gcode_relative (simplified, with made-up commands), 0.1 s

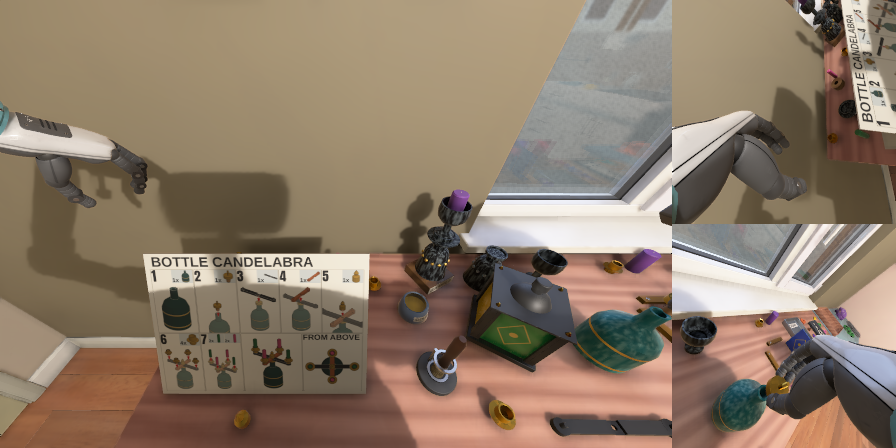R 416 -556 195, -1 0 -100, 36 -93 0, 27, tips 15 26 124, 21 67 125, 4 69 125. L 541 376 314, 23 23 -95, -70 71 0, 50, tips 15 -14 125, 21 -79 125, 4 -80 125. Base. Head 0 39. Camera 215 0 512, 77 0 -63, 0 -100 0

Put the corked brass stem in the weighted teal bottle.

T1 G91 G1 X2.0 Y0.1 Z-1.5 A0.5 B0.0 C-0.5 S12.2
